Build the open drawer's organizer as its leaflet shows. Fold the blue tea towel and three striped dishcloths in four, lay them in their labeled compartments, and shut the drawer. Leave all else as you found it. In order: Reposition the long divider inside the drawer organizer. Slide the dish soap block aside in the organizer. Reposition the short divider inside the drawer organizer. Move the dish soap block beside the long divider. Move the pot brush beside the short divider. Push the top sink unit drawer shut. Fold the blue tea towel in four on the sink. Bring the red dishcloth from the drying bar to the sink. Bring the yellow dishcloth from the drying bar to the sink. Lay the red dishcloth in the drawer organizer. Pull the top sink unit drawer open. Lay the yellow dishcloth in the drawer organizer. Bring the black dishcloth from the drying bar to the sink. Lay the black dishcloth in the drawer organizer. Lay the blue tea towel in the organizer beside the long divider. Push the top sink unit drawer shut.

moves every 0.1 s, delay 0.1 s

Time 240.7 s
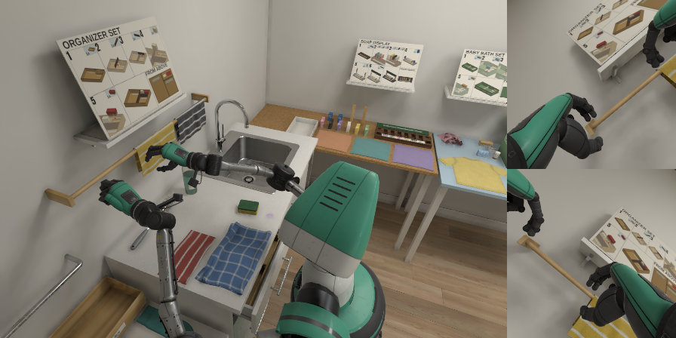C536 R414652463421556525444417508037t515521625i524573625m507573625r490540566l479539560e529686488 L395651418427556538545583466037t515480624i524427625m506427625r490459566l479461560e461692323

hold
B500495500
B500485500
B500473500
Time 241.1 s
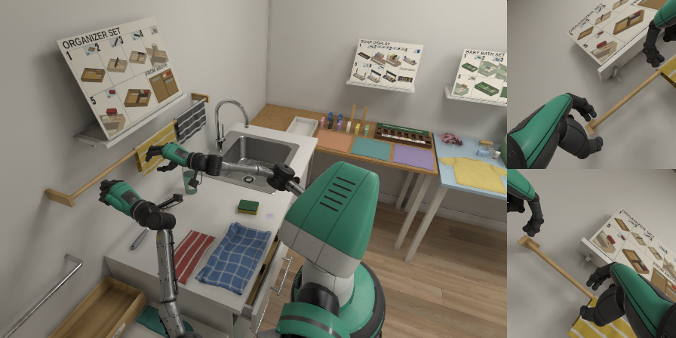C536 R414652463421556525444417508037t515521625i524573625m507573625r490540566l479539560e530686489 L395651418427556539545583466037t515480624i524427625m506427625r490459566l479461560e461692323

B500463499
B499455499
B499448500
L501499500 B499443500
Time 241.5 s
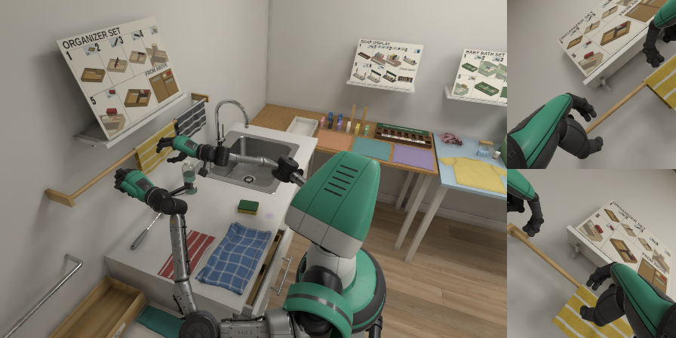C536 R421652480421556525444417508037t515521625i524573625m507573625r490540566l479539560e535686502 L401651434427556539545583466037t515480624i524427625m506427625r490459566l479461560e467692337

R500499500 B499440500
B499439499
B500440499
B500444499
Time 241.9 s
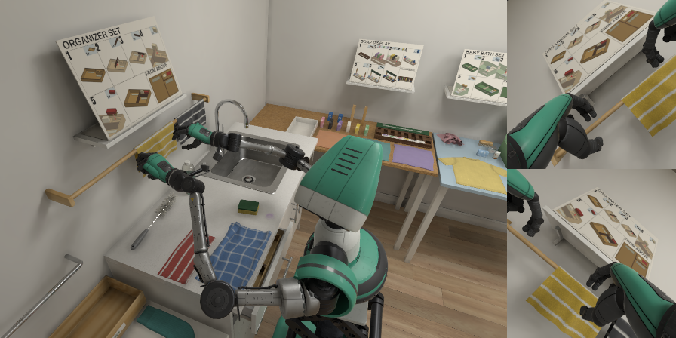C536 R430652503421556525444417508037t515521625i524573625m507573625r490540566l479539560e545686525 L411651458427556539545583466037t515480624i524427625m506427625r490459566l479461560e476692359

B499451500
B499459500
B500468500
B500478500
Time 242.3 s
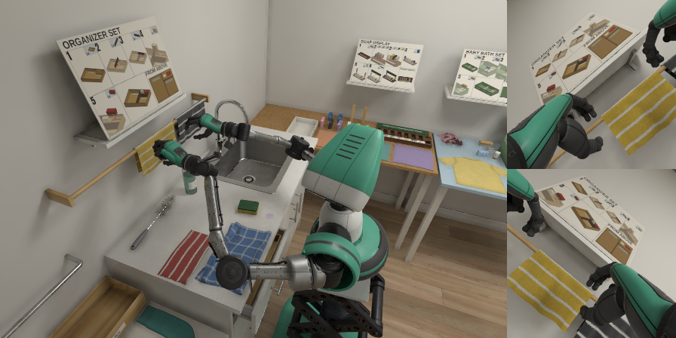C536 R438652522421556525445417508037t515521625i524573625m507573625r490540566l479539560e553686544 L419650476427556539545583465037t515480624i524427625m506427625r490459566l479461560e484692379

B500489500
hold
hold
hold
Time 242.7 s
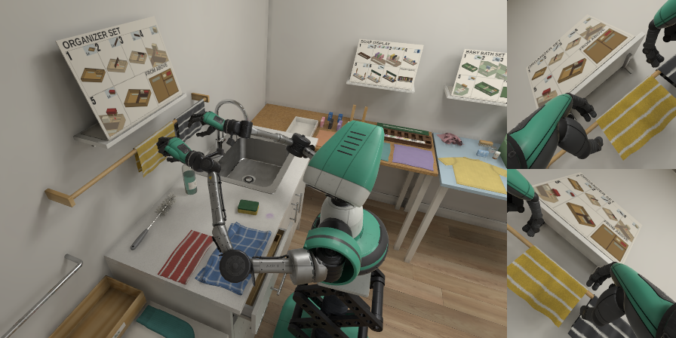C536 R439652525421556525444417508037t515521625i524573625m507573625r490540566l479539560e555686550 L420651480427556539545583466037t515480624i524427625m506427625r490459566l479461560e487692384

hold
hold
R498499502 L498499503
R493499502 L493499502
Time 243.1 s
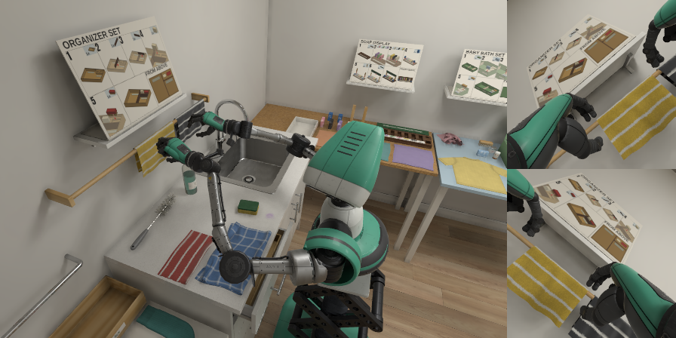C536 R439652525421556525445417508037t515521625i524573625m507573625r490540566l479539560e555686550 L420651480427556539545583466037t515480624i524427625m506427625r490459566l479461560e487692384

R487498505 L487499504
R482497509m500499500 L482498508
R478496511 L478498512
R475496513500500501500t500501499i500499500 L475497514500499501500
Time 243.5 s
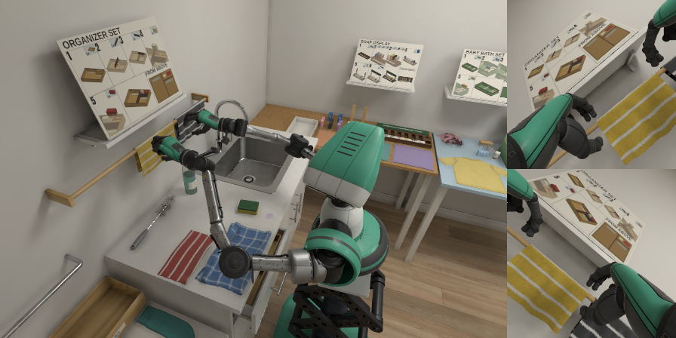C536 R433651528421556525444417508037t515521625i524573625m506573625r490540566l479539560e553685548 L414650482427556539545582466037t515480624i524427625m506427625r490459566l479461560e486691388

R473496513 L474497513
R473496513 L474497512
R476496511 L476497511
R479498510 L478499510
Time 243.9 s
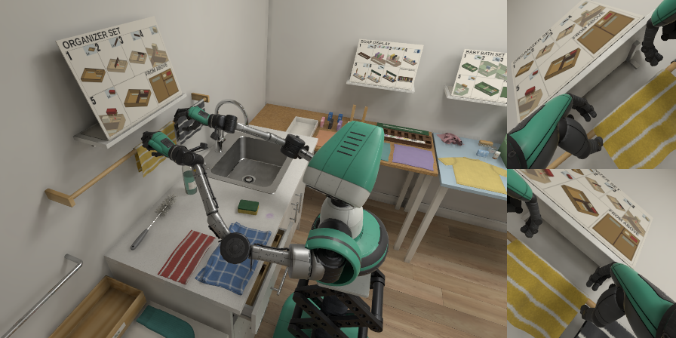C536 R422651534421556525444417508035t515522624i524572625m506572625r490540566l479539560e547682542 L403649488426556538545582466037t515480624i524427625m506427625r490459566l479461560e487688398

R482500509 L482501508
R485503507 L486504507
R487504505 L488505505
R489505504 L489506503
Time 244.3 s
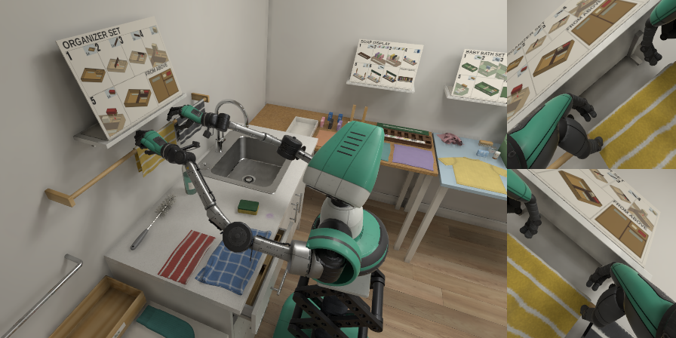C536 R414652537421556525444418508035t515522624i524572625m506572625r490540566l479539560e543680535 L396650492426556538545583466037t515480624i524427625m506427625r490459566l479461560e489684406

R492505503500500501500 L491505503
R493505503 L493505503
R495503502 L496503502
R497502502 L497502501
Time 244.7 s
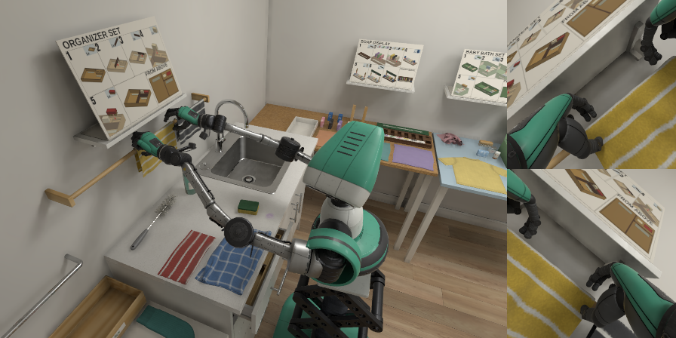C536 R411654539421556525444417508035t515522624i524572625m506572625r490540566l479539560e541680532 L392653494426556538545583466037t515480624i524427625m506427625r490459566l479461560e490684410

hold
hold
hold
hold
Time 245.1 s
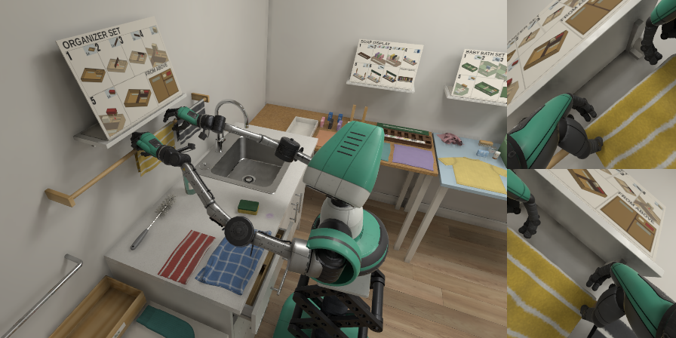C536 R410654539421555525445417508035t515522624i524572625m506572625r490540566l479539560e540680531 L392653494426555538545583466037t515480624i524427625m506427625r490459566l479461560e490683411

L500500500
hold
hold
Rt500499500 Lt500497500i500503500m500503500
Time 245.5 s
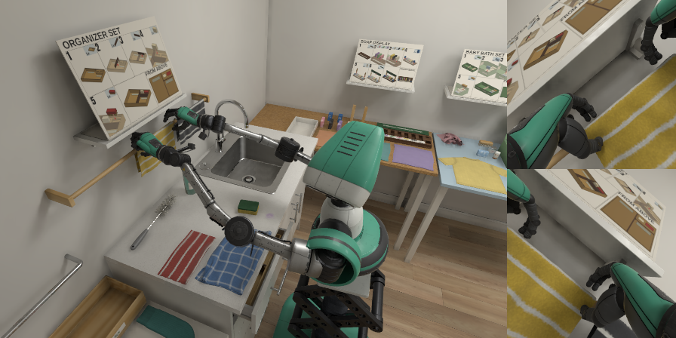C536 R410654539421555525445417508035t515522624i524572625m506572625r490540566l479539560e540680531 L392653494426555538545583466037t515480624i524427625m506427625r490459566l479461560e490683411

Rt500504500i500498500m500498500r500500499l500500499 Lt500496500i500501500m500502500r500500499l500500499
Rt500500501i500499500m500499500r499500500l501500500 Lt500499500m500501500l501500500
Rt500501500m500499500 Lt500499500m500501500l501500500
Rt500505499i500497499m500496499r500501499l500500499 Lt500495499i500502500m500503499r500500499l500500499
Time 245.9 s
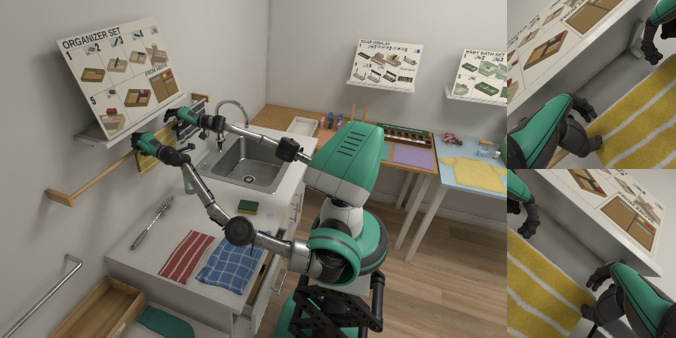C536 R410654539421555525445417508033t515523624i524570625m506571625r490540566l479539559e540680531 L392653494426555538545583466033t515477624i524429625m506429625r490459566l479461559e490683411

Rt500504500i500496500m500496500r500501500l500499500 Lt500497500i500503500m500504500r500500501l499500500
Rt500503500i500499500m500499500l500499500 Lt500497500i500504500r500500501
Rt500499501m500500501r500500501l500500501 Lt500500501i500499500m500500501l500500501
Rt500501500i500499500m500499500 Lt500494499i500502500m500502499r500500498l501500499
